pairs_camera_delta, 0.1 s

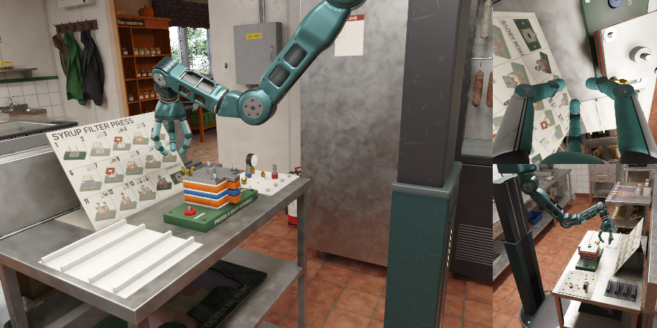R -222 -45 1155, 2 96 28, 20 27 -94, 38, tips 0 -26 152, 25 15 153, -23 13 153. Base. Camera 435, -4 -96 -27

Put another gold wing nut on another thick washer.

position x=+41 y=+5 z=+56 rotation rx=+0.4 ry=+1.8 rz=+0.9 grip=-4 thumb thumb_x=+0 thumb_y=+1 thumb_z=+0 index index_x=-2 index_y=-1 index_z=+0 middle middle_x=+1 middle_y=-1 middle_z=+0 | base forward=+0 left=+0 turn_left=+0.1
